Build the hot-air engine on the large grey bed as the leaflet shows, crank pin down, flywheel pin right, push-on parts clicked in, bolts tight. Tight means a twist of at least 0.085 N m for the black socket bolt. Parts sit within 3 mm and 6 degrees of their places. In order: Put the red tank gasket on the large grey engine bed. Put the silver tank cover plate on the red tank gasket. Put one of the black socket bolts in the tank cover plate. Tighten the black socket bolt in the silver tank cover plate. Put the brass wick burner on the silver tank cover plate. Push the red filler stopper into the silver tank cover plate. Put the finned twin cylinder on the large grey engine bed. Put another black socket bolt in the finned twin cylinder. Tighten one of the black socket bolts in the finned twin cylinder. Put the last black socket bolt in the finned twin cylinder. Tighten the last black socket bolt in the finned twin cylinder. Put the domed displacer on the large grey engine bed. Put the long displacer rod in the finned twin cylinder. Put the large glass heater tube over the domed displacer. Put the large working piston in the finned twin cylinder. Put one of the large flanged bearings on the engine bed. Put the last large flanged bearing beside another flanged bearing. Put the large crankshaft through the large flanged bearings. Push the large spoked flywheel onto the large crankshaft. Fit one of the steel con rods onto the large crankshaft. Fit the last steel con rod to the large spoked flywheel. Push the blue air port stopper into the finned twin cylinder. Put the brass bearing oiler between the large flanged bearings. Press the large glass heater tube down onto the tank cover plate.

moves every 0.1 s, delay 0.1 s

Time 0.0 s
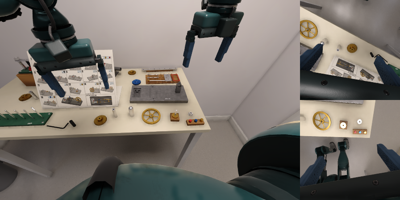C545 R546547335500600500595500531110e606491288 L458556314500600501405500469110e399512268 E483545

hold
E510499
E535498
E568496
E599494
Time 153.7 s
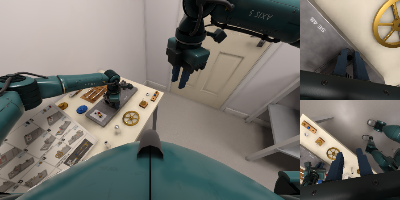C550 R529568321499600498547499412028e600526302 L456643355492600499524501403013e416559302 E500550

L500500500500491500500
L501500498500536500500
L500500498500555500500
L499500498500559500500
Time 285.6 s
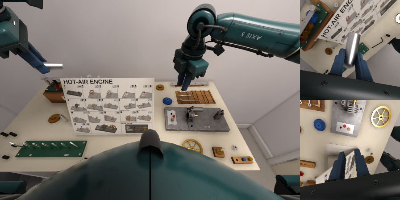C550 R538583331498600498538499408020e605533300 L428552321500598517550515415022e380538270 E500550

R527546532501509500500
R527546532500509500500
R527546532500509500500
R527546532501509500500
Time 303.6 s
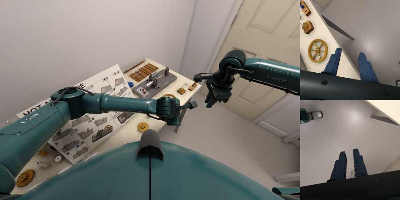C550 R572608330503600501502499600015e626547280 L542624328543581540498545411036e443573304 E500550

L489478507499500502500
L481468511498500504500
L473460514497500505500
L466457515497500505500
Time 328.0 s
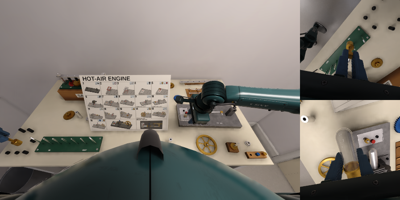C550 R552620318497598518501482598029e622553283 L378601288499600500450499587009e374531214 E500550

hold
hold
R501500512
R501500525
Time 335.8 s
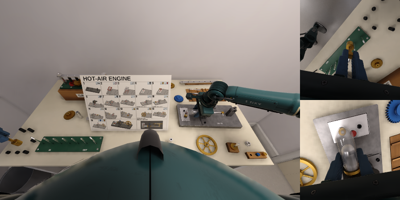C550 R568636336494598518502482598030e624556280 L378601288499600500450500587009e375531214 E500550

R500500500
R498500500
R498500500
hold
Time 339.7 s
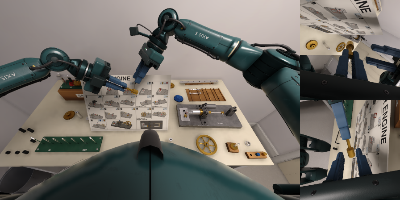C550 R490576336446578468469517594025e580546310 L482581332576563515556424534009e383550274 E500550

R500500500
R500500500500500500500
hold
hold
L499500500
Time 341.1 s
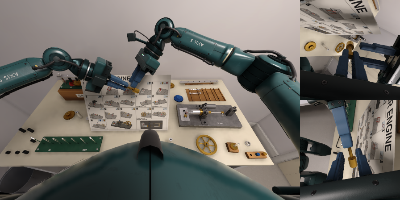C550 R487580334443575467468517593025e579550310 L482581333577562515556423532009e383551275 E500550

R494509496
R496504498 L500500500
R499501500
hold
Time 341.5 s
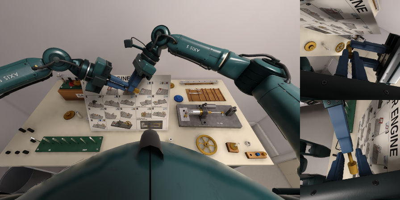C550 R484584332442575467469517594025e578552310 L482581332577562515556423532009e383551275 E500550

hold
R500500500500500500474
hold
hold
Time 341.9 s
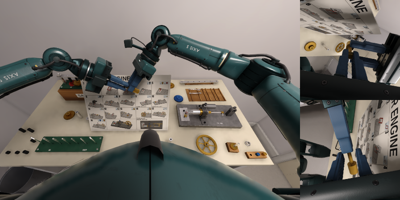C550 R484584332442575467469517594024e578552310 L482581332577562515556423532009e383551275 E500550

hold
hold
hold
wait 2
L500500500500500499512
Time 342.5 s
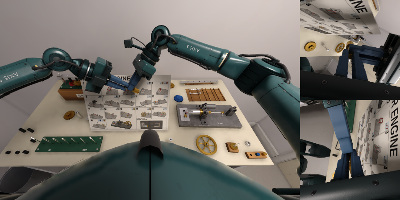C550 R484584332442575467469517594007e578552310 L482581333577562515556423532009e383551275 E500550

hold
hold
hold
hold
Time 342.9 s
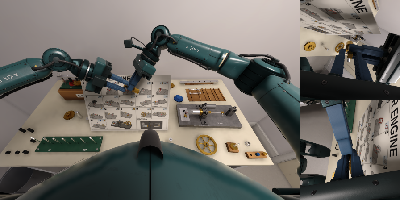C550 R484584332442575467469517594007e578552310 L482581333577562515555423532021e383551274 E500550

hold
L495496499
L489491497
L484487496
R501500500500499500500 L482485496
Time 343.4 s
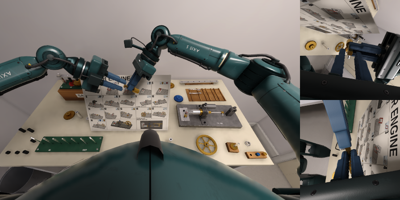C550 R484584332442575467469517594007e578552310 L479578332577562515555423532021e382550273 E500550

R505500500504496501500 L484487497
R510499501508491502500 L489491498
R518499502513485502500 L495495499
R526499503517480503500
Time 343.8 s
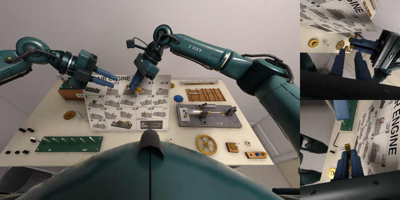C550 R487584332444576468459508591007e580552310 L472573330577562516555423532021e379547268 E500550

R536499504520476503500
R546499504521472503500
R554499505521470503500 L500500500
R558500505520470502500
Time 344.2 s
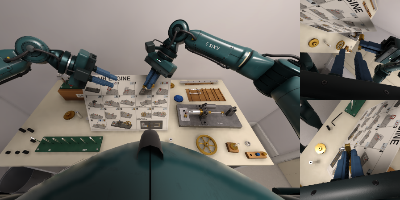C550 R505584334451583473428479567007e590550307 L472573330577562515555423532021e379547267 E500550

R561501505519471501500
R562503506518471501500
R562505506516472501500
R561507505515472500500
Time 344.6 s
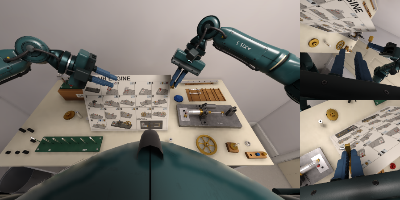C550 R532585337460589479409464521007e606549299 L472573330577562515555423532021e379547267 E500550

R560508505515472499500
R560510506514472499500
R561514506513472499500
R559517505512472499500
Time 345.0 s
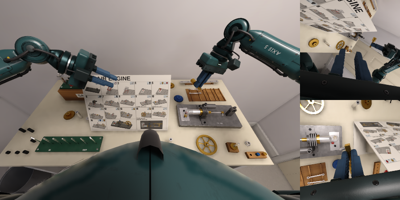C550 R559589339468593484410465474007e618549289 L472573330577562515555423532021e379547267 E500550

R558520505512472498500
R556524505512472498500
R554529505511470497500
R552533505511470497500
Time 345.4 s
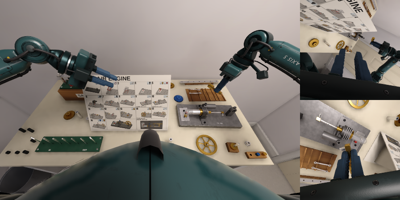C550 R585599342476597490430476433007e626551280 L472573330577562515555423532021e379547267 E500550

R547538505510470497500
R542543504509470496500
R535547504509471495500
R529547504508472496500
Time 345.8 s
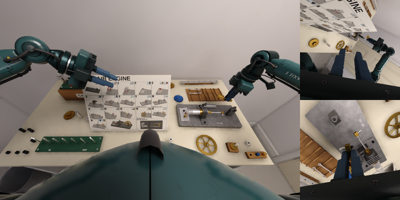C550 R605617344485599495467490406007e629554274 L472573330577562515555423532021e379547267 E500550

R521541503506477496500
R511531502504484497500
R499517501502491498500
R491507500501496499500
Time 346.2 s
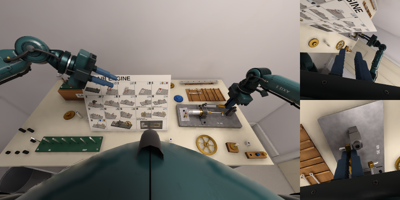C550 R613633345491600499496499400007e628559273 L472573330577562515555423532021e379547267 E500550

R491501500501499500500
hold
hold
hold
R496499501500501502500
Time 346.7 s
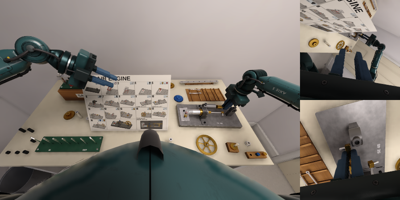C550 R610634345491600500498500400007e627560274 L472573330577562515555423532021e379547267 E500550

R493499502501502503500
R493499501
R495499500
R497501500
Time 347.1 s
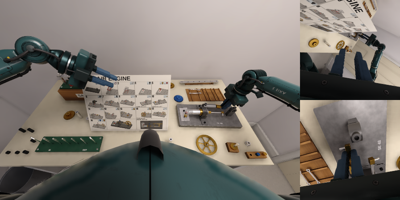C550 R608634345489599501496501400007e627560273 L472573330577562515555423532021e379547267 E500550

R499502501
hold
R500499500500500498500
R499499500500500496500
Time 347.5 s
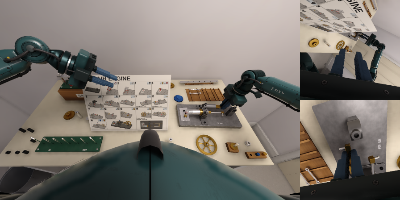C550 R608634345489599501496501400007e627560274 L472573330577562515555423532021e379547267 E500550

R498498500500500496500
R498498500500500496500
R498498501500500496500
R497498501
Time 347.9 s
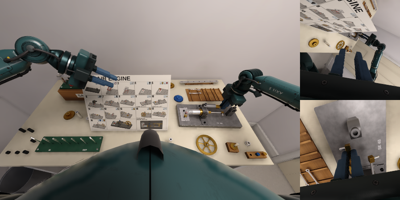C550 R607634345495600501496501400007e627560274 L472573330577562515555423532021e379547267 E500550

hold
hold
hold
R494499501
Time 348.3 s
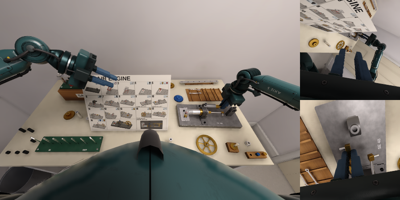C550 R607633345497600501497501400007e627560275 L472573330577562515555423532021e379547267 E500550

R488499501
R487499501
R488499501
R490500501
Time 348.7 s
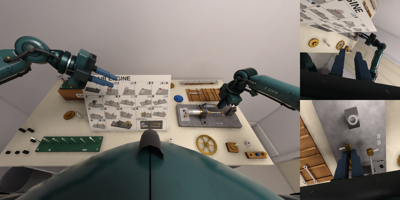C550 R603633345497600501497501400007e626560276 L472573330577562515555423532021e379547267 E500550

R491500501
hold
hold
hold
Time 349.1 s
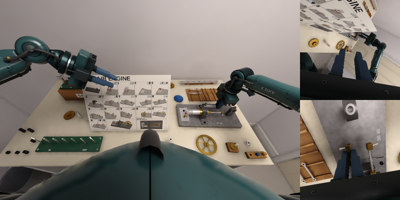C550 R600633345498600501497501400007e625560276 L472573330577562515555423532021e379547267 E500550

R498500501500500501511
hold
hold
R500501499
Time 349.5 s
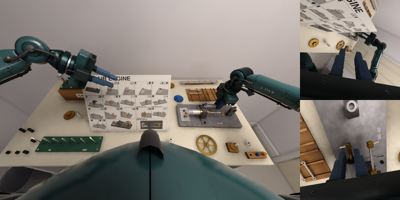C550 R600633346497600501497501400018e625560277 L472573330577562515555423532021e379547267 E500550

L500500500
hold
hold
R502492500
R504485499500500499500
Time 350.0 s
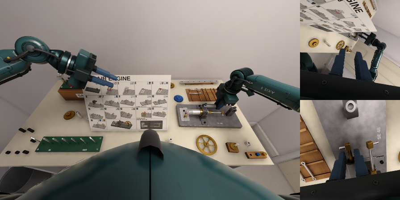C550 R600633346497600501497501400018e625561277 L472573330577562515555423532021e379547267 E500550

R511485499
R518490500499499498482
R521497500
R519504499
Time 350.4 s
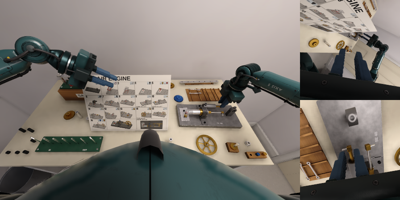C550 R604627345499600500497500400014e627558275 L472573330577562515555423532021e379547267 E500550

R513510499
R505513500e499500501
R499511500
R496506501
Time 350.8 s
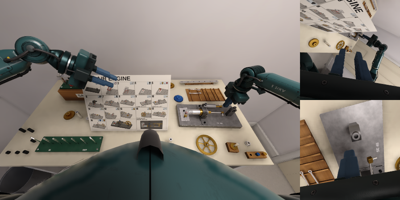C550 R610631345499600500497500400000e627558275 L472573330577562515555423532021e379547267 E500550

R495503500
R495501499
R499500496
R503500492
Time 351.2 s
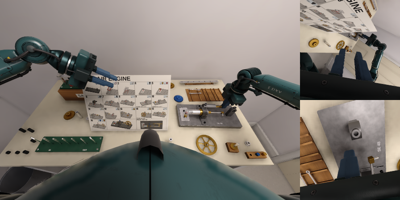C550 R608633345499600500497500400000e627559275 L472573330577562515555423532021e379547267 E500550

R503500486
R501500483
R499500483
R498500485
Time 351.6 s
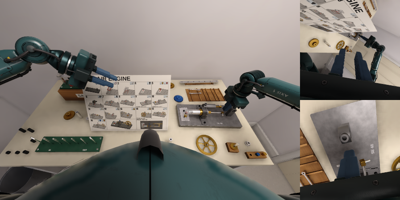C550 R609633340499600500497500400000e630557271 L472573330577562515555423532021e379547267 E500550

R496500491
R495500496
R495500499
R495500500
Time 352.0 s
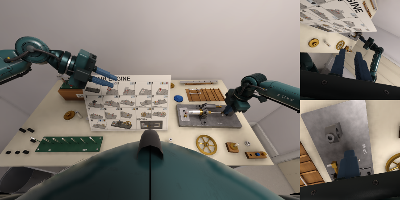C550 R607633335499600500498500400000e631557268 L472573330577562515555423532021e379547267 E500550

R498498500
R502497500
hold
R501499500
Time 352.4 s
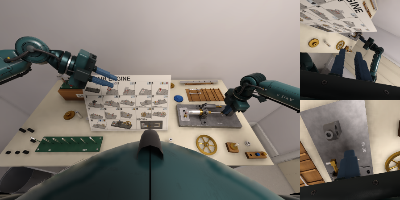C550 R607632335499600500498500400000e632556268 L472573330577562515555423532021e379547267 E500550

hold
hold
R501490500
R501480500
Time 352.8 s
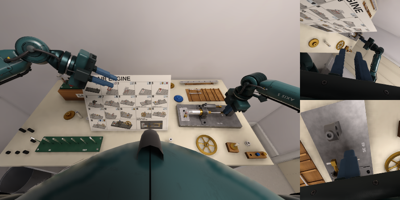C550 R607632335499600500498500400000e632556268 L472573330577562515555423532021e379547267 E500550

R501474501
R500472500
R500469500
R500468500
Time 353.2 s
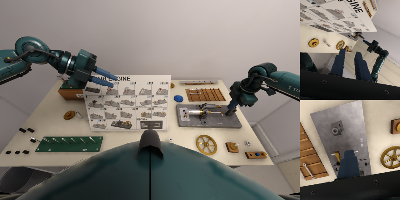C550 R607620335499600500497500400000e633553266 L472573330577562515555423532021e379547267 E500550

R500472500
R500479500
R500489500
hold
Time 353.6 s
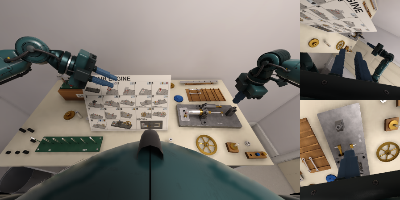C550 R607609335499600500498500400000e634550265 L472573330577562515555423532021e379547267 E500550

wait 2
B499502496
B497505488
B495507479
B493510471
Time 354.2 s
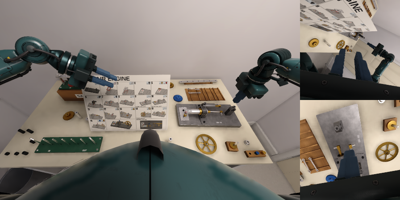C550 R607609335499600500498500400000e634550265 L472573330577562515555423532021e378547267 E500550

B491513464
B489516457
B487518450
B486521443
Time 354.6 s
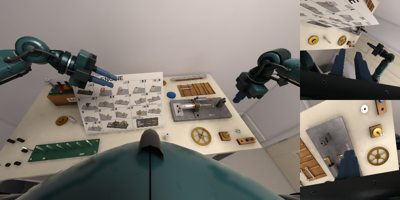C550 R607609335499600500498500400000e634550265 L472573330577562515555423532021e379547267 E500550

B485523438
B484525432
B484526429
B483528425
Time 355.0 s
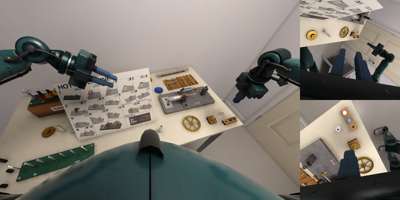C550 R607608335499600500498500400000e634550265 L472573330577562515555423532021e379547267 E500550

B482529422
B481529420
B481529420
B481530420
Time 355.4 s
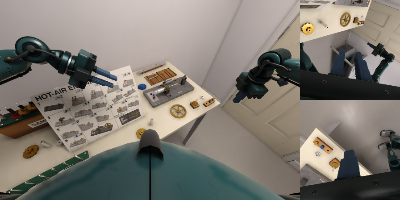C550 R607608335499600500498500400000e634550265 L472573330577562515555423532021e379547268 E500550

B482530420
B482529422
B482528425
B483526429
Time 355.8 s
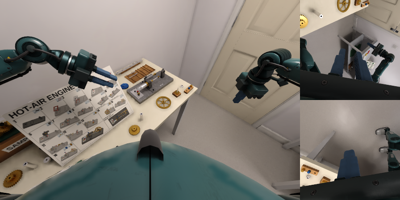C550 R607608335499600500498500400000e634550265 L472573330577562515555423532021e379547267 E500550

B484525432
B486523438
B487521443
B488518449
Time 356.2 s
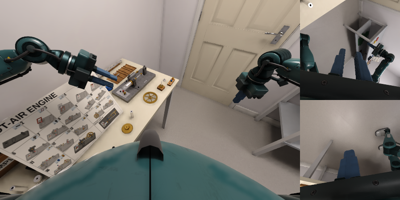C550 R607608335499600500498500400000e634550266 L472573331577562515555423532021e379547268 E500550

B489516456
B491513464
B493510471
B495507479
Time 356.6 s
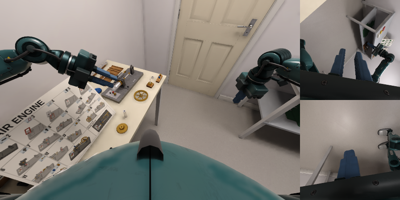C550 R607608335499600500498500400000e634550266 L472573331577562515555423532021e379547268 E500550

B497504488
hold
hold
hold
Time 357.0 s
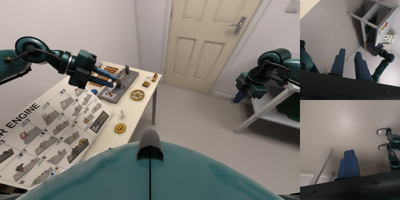C550 R607608335499600500498500400000e634550266 L472573331577562515555423532021e379547268 E500550

hold
hold
R500501500 L500501500
R500506500e500506500 L500506500e500506500
R500514500e500514500 L500514500e500514500
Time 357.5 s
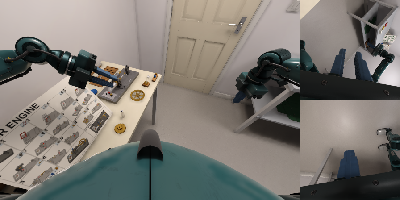C550 R607609335499600500498500400000e634549265 L472573331577562515555423532021e379547267 E500550

R500519500e500519500 L500519500e500519500
R500519500e500520500 L500518500e500520500
R500514500e500515500 L500514500e500515500
Re500507500
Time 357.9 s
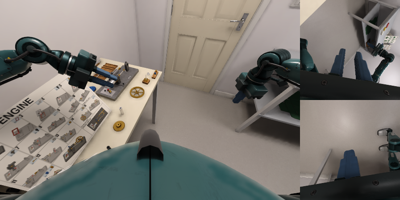C550 R607609335499600500498500400000e634549265 L472573330577562515555423532021e379547267 E500550

L500501500
R500500500
hold
hold
L490495496501502504515
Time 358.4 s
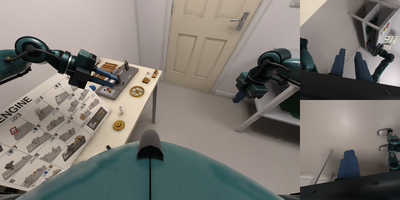C550 R607608335499600500498500400000e634550265 L472573330577562515555423532021e379547267 E500550

L478489490503504508500
L465484484504506510500
L455483479505507511500
L449485476504507511500
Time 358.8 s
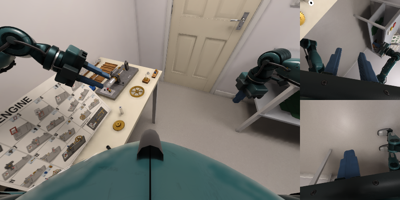C550 R607608335499600500498500400000e634550265 L463569326571569514564428526036e376544262 E500550

L446488475503506511500
L443491474503506511500
L443493473503507510500
L443495473502506509500
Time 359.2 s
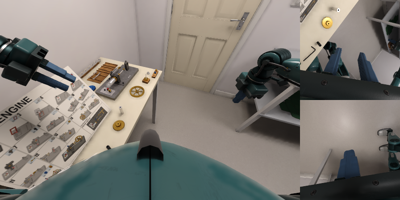C550 R607608335499600500498500400000e634550265 L439563315560579512577438516036e372539244 E500550

L443497474502506508500
L442499474502506508500
L443501474501506508500e503497469
L442503473501506509500e504499472
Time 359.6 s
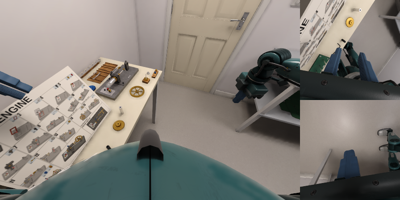C550 R607608335499600500498500400000e634550265 L414562303551585511585448506036e371535227 E500550

L442504473501506508500e505498474
L442506474501506508500e505498478
L442508474501506508500
L442510474501506508500
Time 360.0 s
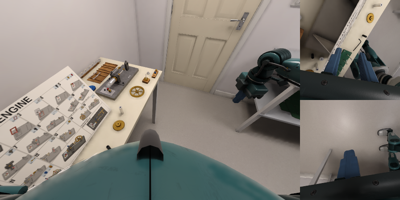C550 R607608335499600500498500400000e634550266 L389563291541591508591459497036e374534215 E500550

L443513474501506509500
L443516474500506509500e505491488
L443518474500506509500
L444520475500506509500
